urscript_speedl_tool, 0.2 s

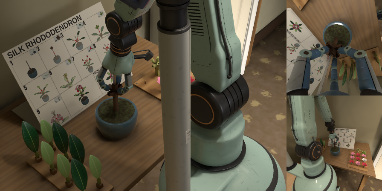R -84 828 979, -13 98 13, -24 9 -97, 31, tips 0 -25 146, 17 10 145, -22 13 147. Base. Camera 1016, 0 66 75, 100 0 0

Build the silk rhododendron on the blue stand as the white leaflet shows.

speedl(in_tool([0.000, 0.000, 0.000, 0.00, 0.00, 0.00]), a=5)
rq_move(178)
set_thumb([0.000, 0.000, 0.000])
set_index([0.021, 0.013, 0.006])
set_middle([0.000, 0.000, 0.000])
set_base([0.000, 0.000, 0.00])
